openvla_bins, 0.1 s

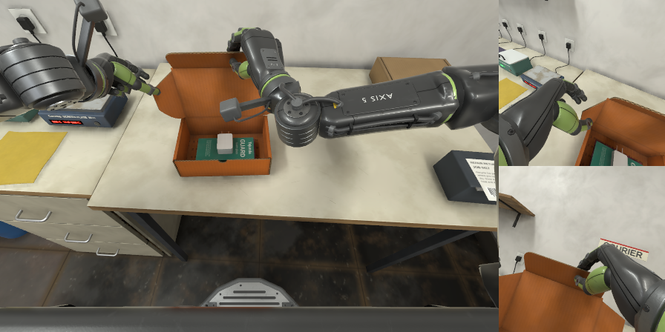R -31 -225 461, -47 -31 83, 0 -94 -35, 7, tips 17 39 123, 21 61 126, 7 59 125, -10 43 56, -22 41 51. L -223 -179 486, 49 4 87, 68 61 -40, 39, tips 15 -20 125, 24 -72 125, 7 -74 126, -9 -40 66, -21 -39 59. Base. Head 0 55. Camera 516, 0 -57 -82

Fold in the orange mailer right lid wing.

129 128 121 126 128 128 85 128 130 128 129 127 127 128 127 128 128 127 128 128 128 128 126 125 121 136 127 136 105 128 128 128 128 128 128 128 128 128 128 128 128 128 128 128 128 128 128 128 128
